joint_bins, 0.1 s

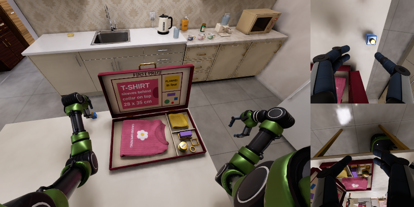R joints 53 18 106 42 -105 147, 428 -522 157, -2 26 -97, -100 -7 0, 50, tips 0 -34 146, 12 33 147, -12 34 147. L joints 19 29 82 10 -67 167, 689 403 116, 8 1 -100, 99 10 8, 59, tips 0 39 145, 12 -37 147, -12 -37 147. Torso joints 616. Base. Head -6 49. Camera 112 -8 819, 65 -6 -75, -10 -100 0

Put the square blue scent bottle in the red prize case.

128 128 128 128 128 128 101 128 128 128 128 128 128 128 128 128 129 131 121 129 132 127 119 128 128 128 128 128 128 128 128 128 128 128 128 128 128 128
